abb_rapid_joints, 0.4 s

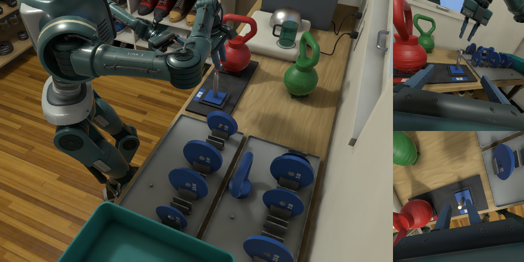R joints 92 31 -87 99 78 -91 -69, 507 -116 1038, 24 -6 -97, -68 -72 -12, 34. L joints 11 59 -48 126 -15 2 -121, 391 81 973, 55 -83 -11, -83 -56 -1, 110. Torso joints 438. Base. Camera 189 -1044 1712, 17 67 -72, 97 -24 0
T_ROB_R: MoveAbsJ [91.7,31.4,-87.4,99.2,77.6,-91.1,-68.7], vmax, fine, tool0;
T_ROB_R: g_MoveTo 33.8;
T_ROB_L: MoveAbsJ [10.5,59.1,-48.5,125.6,-14.7,1.5,-121.3], vmax, fine, tool0;
T_ROB_L: g_MoveTo 110.0;
Set_torso [437.8];
Set_base [0.0,0.0,0.0];

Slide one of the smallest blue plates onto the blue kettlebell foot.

T_ROB_R: MoveAbsJ [91.9,36.3,-84.7,100.4,77.7,-92.9,-54.8], vmax, fine, tool0;
T_ROB_L: MoveAbsJ [10.4,58.9,-48.4,125.4,-14.8,1.7,-121.4], vmax, fine, tool0;
